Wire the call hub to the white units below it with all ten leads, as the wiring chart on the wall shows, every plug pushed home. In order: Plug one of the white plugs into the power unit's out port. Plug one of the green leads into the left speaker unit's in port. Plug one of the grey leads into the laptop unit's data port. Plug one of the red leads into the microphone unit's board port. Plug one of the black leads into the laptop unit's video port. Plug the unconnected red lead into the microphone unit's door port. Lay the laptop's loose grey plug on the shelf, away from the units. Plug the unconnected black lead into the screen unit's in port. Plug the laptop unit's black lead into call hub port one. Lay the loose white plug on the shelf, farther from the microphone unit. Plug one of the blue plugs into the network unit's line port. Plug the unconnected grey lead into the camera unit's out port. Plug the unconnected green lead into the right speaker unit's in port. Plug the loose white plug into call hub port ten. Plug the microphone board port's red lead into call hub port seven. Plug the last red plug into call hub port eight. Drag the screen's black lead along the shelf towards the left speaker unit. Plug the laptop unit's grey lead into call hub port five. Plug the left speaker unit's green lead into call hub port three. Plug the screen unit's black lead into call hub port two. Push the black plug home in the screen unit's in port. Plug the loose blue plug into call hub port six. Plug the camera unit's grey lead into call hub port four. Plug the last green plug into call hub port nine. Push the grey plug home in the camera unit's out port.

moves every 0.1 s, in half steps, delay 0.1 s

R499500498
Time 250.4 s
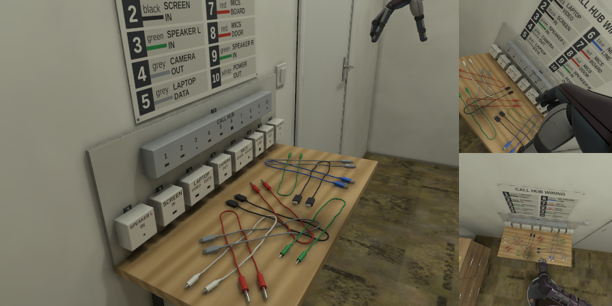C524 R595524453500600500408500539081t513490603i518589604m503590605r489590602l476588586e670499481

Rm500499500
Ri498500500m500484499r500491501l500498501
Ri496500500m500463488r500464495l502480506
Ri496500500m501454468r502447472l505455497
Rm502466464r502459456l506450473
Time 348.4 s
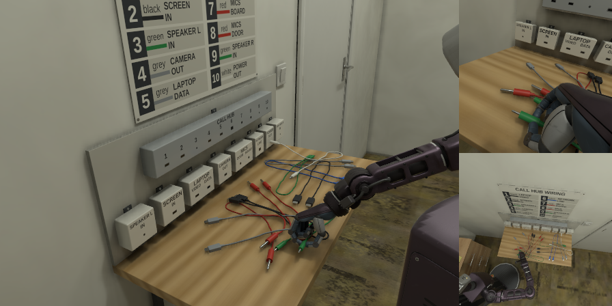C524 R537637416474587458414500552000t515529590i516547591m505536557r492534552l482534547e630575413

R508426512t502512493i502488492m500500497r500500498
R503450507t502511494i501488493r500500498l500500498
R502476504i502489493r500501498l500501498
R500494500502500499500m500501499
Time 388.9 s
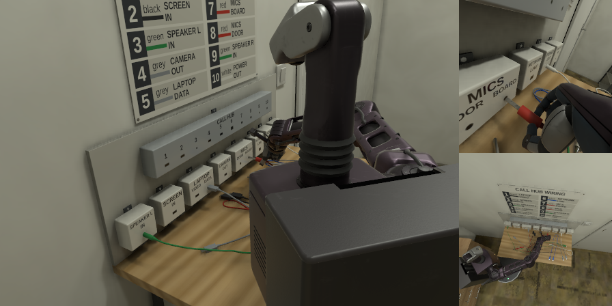C524 R523628517460590517539500592005t515526590i515549591m505538552r492535547l482535542e572569438

R492498502
hold
hold
hold
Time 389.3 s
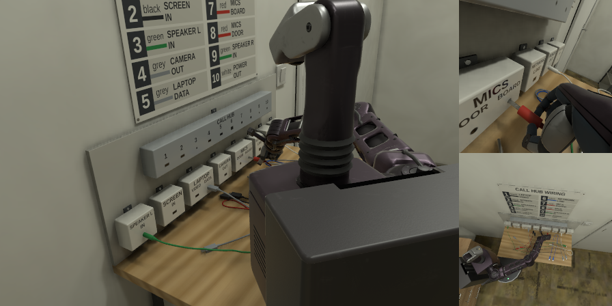C524 R522628518460590517539500592005t515526590i515549591m505538552r492535547l482535542e571570438

hold
hold
R493498503499498498500
R486498509497494499500
R480498509
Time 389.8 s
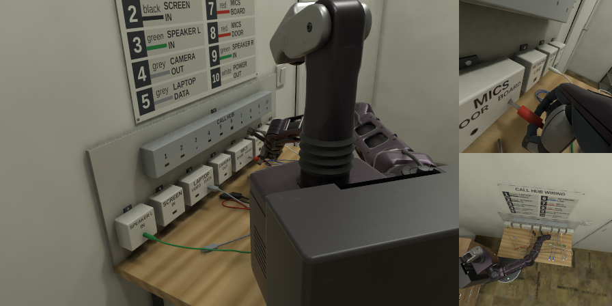C524 R521628519460590516538500593005t515526590i515549591m505538552r492535547l482535542e570570438

R477498509498500501500t501511495i502489494r499501500
R474498510t502514493i503487492
R473500508500502500500t502516491i503485490l500500501
R470498507501502502500t504518490i504483488
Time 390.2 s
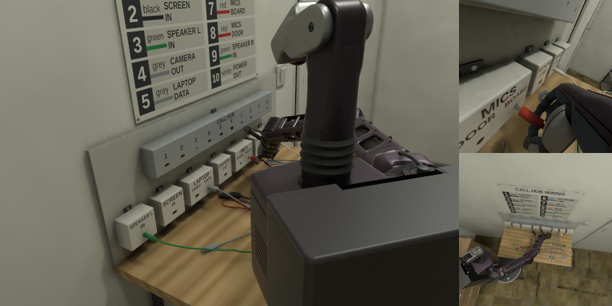C524 R519629521460591514538502593004t513527590i515549591m505538552r491536547l482535542e565572438

R467498509501502502500t504520489i504482487
R470498507t505522488i505480486
hold
R484498499500498500500
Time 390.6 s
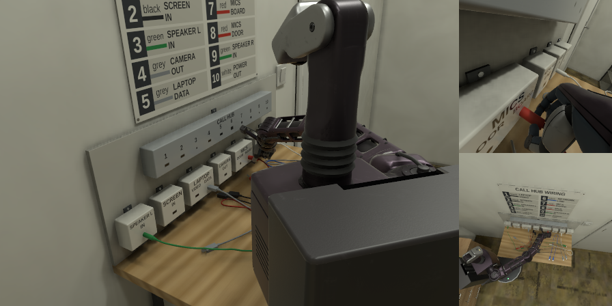C524 R516628522460590515540502592004t513527589i515549591m505538552r491536547l481535543e560574438

Ri505480485
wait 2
R488498499t502512495i502489494
R492498497t500500501i500499500
R495500498t500498500i500502500
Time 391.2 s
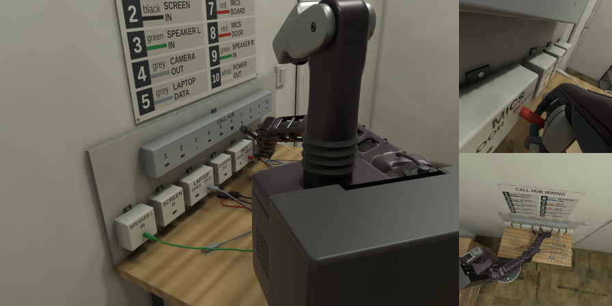C524 R516628522460590515540502592004t513527589i515549591m505538552r491536547l481535543e560574438

R497500499t500496500i500503500
Rt500494500i499506500m500499502r500500501l500500501
R503498496t501495501i499506500m500499505r500500503l501498504
R513492490t501499501m500500505r500499503l500499503
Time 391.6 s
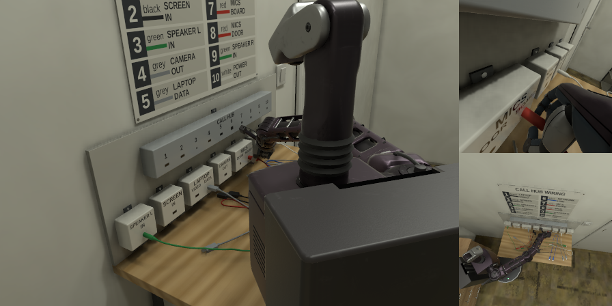C524 R516629522460590515539502592011t512523590i515554591m505538553r491536547l481535543e560574438

R525484482t502501500i500501500m500498506r500498505l501499504
R540472472t501501500m500500505r500498504l501499503
R551466463m500500504r500500503
R558462459r500500502l500500501
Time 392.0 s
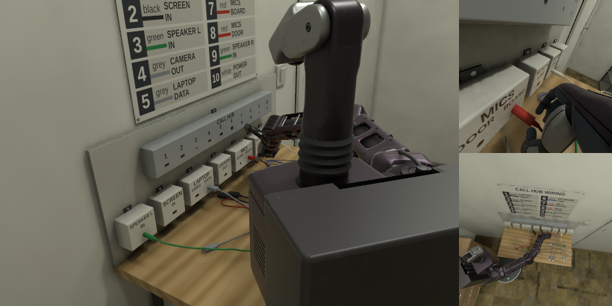C524 R521626520460590515539502592013t514521590i514557591m505536560r491534553l482533548e568569438

R558462459l500500501
R548468466l500500501
R534476475r500500501
R517488485
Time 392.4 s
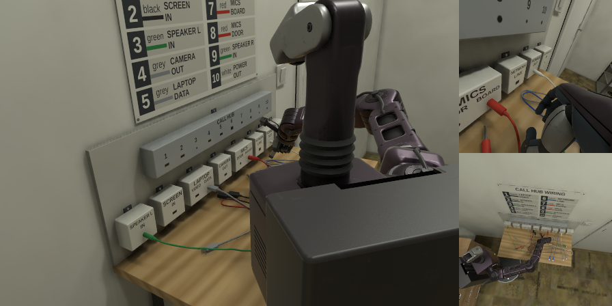C524 R532619512460590515539502592013t514522590i514557591m505537562r491534555l482533549e584561435

R504494494
hold
hold
hold
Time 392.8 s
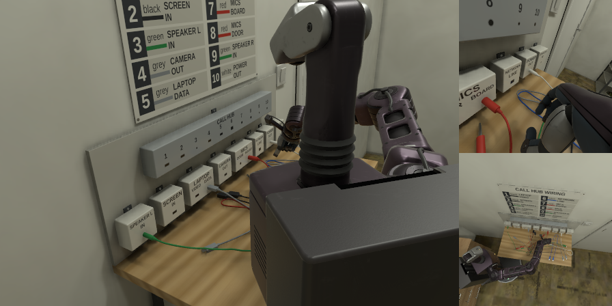C524 R534617511460590515539502592013t514522590i514557591m505537562r491534555l482533550e587560434

Rt500499501i499501502
Rt501495507i499507509
Rt500483513i498519513
Rt501473511i499525509
Rt499476505i500520503
Rt498486500i501512499
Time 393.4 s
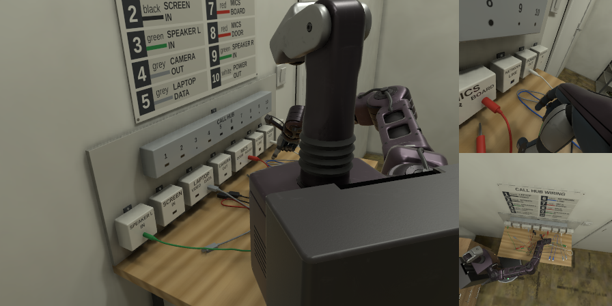C524 R534617511460590515539502592040t515505603i512577605m505537562r491534555l482533550e587560434

Rt498493499
hold
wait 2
R500498496t500501500i500499500
R504492494t500512501i500488501
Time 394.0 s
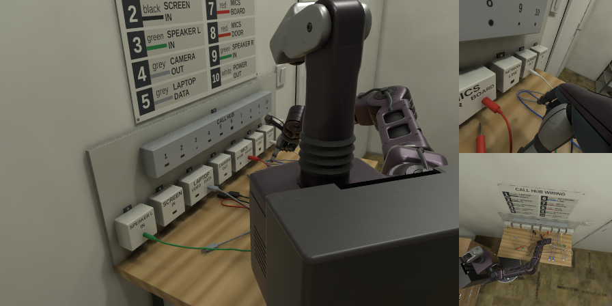C524 R534617511460590515539502592061t513489603i513587604m505537562r491534555l482533550e587560434

R509484491t500515501i500488500
R511478490t500514501i500490500
R511480490t500513500i500490499
R506488493t500513500i500488500
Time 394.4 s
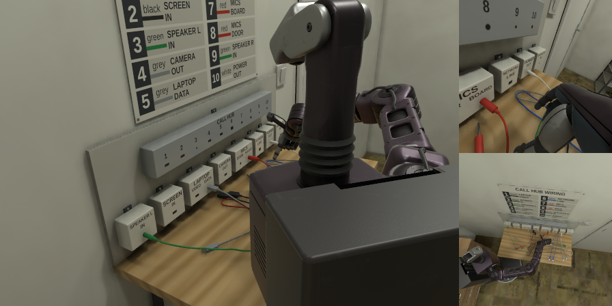C524 R536615510460590515539502592040t513503604i513574605m505537562r491534555l482533550e589559433

Rt500512500i500489500
Rt500510500i500495500
Rt500503500i500495500
Rt500503500i500496500
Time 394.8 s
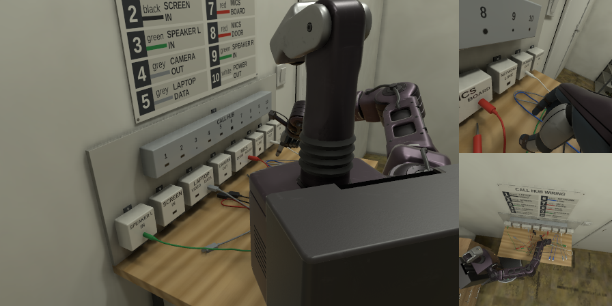C524 R537614509460590515539502592019t513518605i513562605m505537562r491534555l482533550e590558432

Rt500504499i500494499
Rt501519495i502482495m500500498r500500498l500500499
R490500494t500507499i500493499m499500500r500499500l501500500
R453506476501494502500t500495501i499505501m500500501e482492504
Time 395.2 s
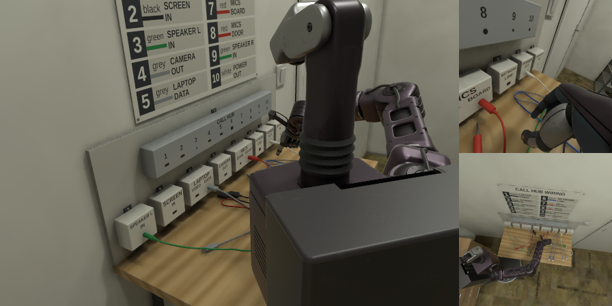C524 R537614509460590515539502592006t513526603i514552604m505537562r491534555l482533550e590558432

R392518445504484503500r500500501l500500501
R339528408507474506500i499507501
R322532383507470510500e433506517
R347524382504472514500e437502512
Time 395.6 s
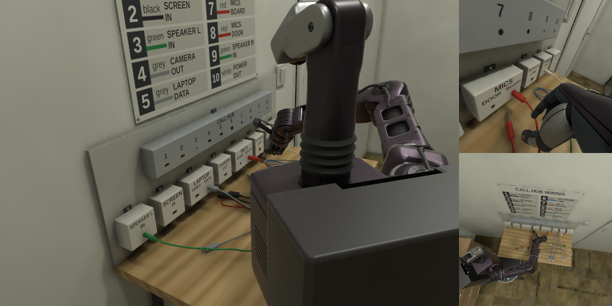C524 R518617500457589513530501595012t513522604i513556605m505537562r491534555l482533550e583558434

R401514414502480510500e457502507
R455504457501490506500
R490500487
hold
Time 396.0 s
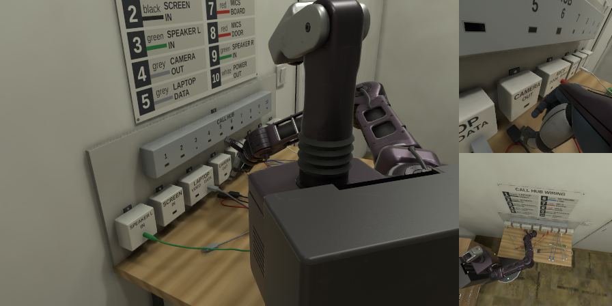C524 R496621483450586509516500599014t513521604i513557605m506537563r491534555l482533550e574558436

hold
hold
R498512490493508499500t500488500i500513500
R497526484483516497500t500486500i500515500
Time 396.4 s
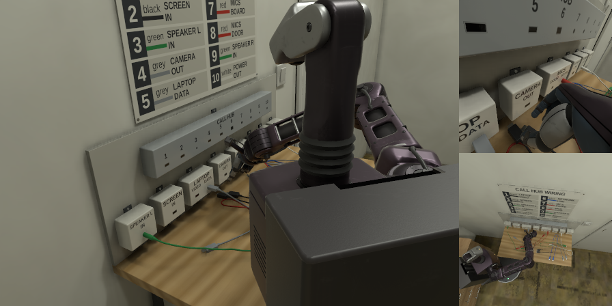C524 R496621482449586508516500599014t513521604i513557605m506537563r491534555l482533550e574558436

R493536481479518497500
R493536481479518497500
R495534480479520497500
R496532482480518496500
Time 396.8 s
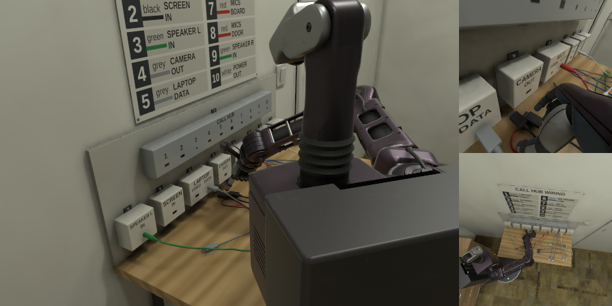C524 R495627479451587502527512595034t513508604i513572605m505537562r491534555l482533550e570560437

R496532486488510497500
R498530492
R498530496
R497528499500500500500
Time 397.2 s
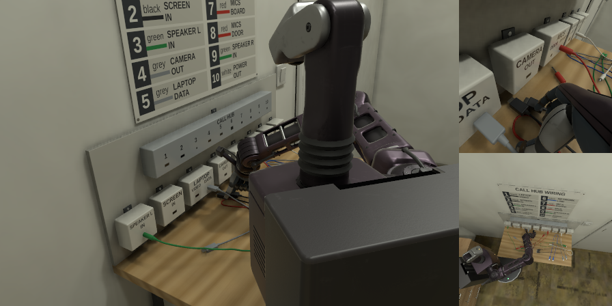C524 R495634477452588498535521591035t513507604i513572605m505537562r491534555l482533550e567564437

R493518508
R488508517
R489500523
R495498527
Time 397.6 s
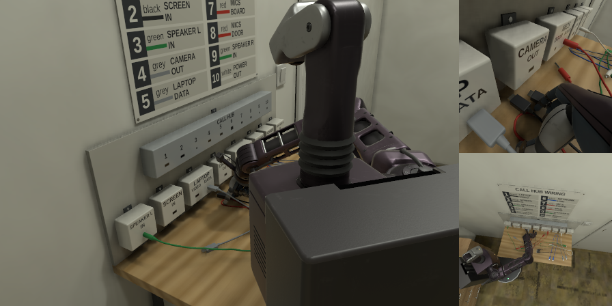C524 R494638479452588498535521591035t513507604i513572605m505537562r491534555l482533550e565567438

R498500528
R496500524
R496498515
hold
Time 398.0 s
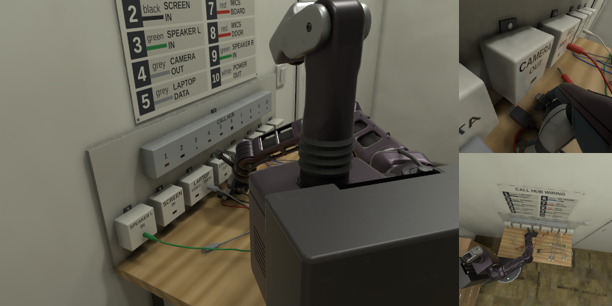C524 R493638484452588498535521591035t513507604i513571605m505537562r491534555l482533550e563568438

hold
hold
R496488497504506500500t500507500i500493500
R496480497509510500500t500505500i500495500
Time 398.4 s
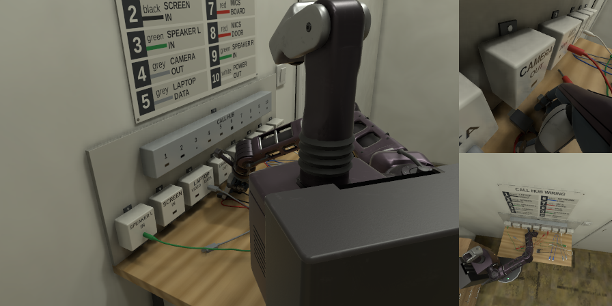C524 R493638485452588498535521591035t513507604i513572605m505537562r491534555l482533550e562569438

R493484494514516498500t501519498i502482498m500500498r500500498l501500498
R492496493516522497500t500504500i500495500m499500500r501500500l501500500
R489502492519526498500t500503500i500497500r500500501e473516499
R490504494521526497500t500506499i500494499r500500501e475522499
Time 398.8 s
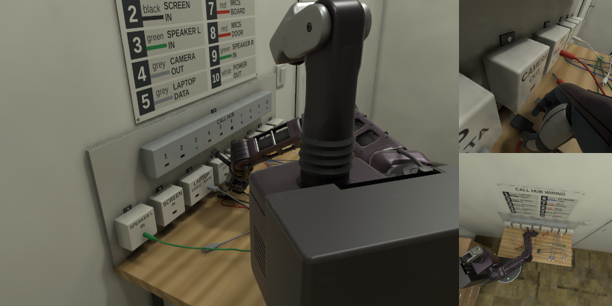C524 R492635485454588510545513588015t513520604i514558604m505537561r492534554l482533549e560567438

R490504494519524498500t502523493i503477493m501500498r500500498l500500498e468518498
R491502495517520499500t500505499i500495499m501500500r500500499l500500499
R494502496511512499500t499492502i498509502r500500501l500500501
Rm500500501l500500501
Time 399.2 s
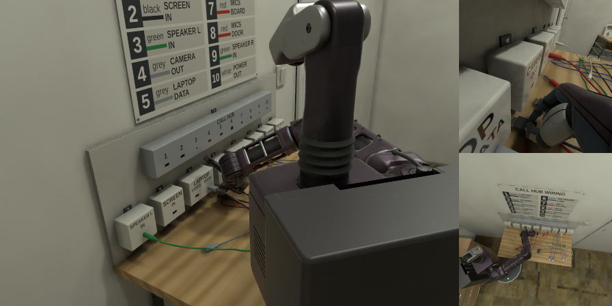C524 R491636485458586527558503582000t514532601i515546601m505537561r492534554l482533549e554570437

Rr500500501
hold
hold
R498502496t500499500
R499506498
